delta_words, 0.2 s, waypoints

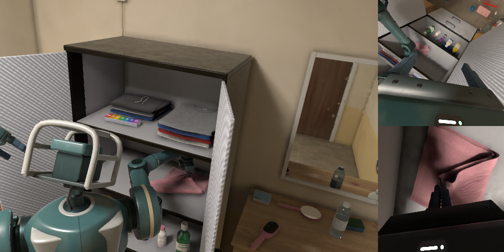R 70 912 1381, 11 95 29, 29 25 -92, 4. L -589 586 942, 53 78 34, -84 44 31, 110. Camera 1799, 3 41 91, 100 -8 0

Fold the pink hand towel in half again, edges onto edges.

R right 43 up 4 away 20 tipaway 4 cw 11 tipright 1 close 2 L right 0
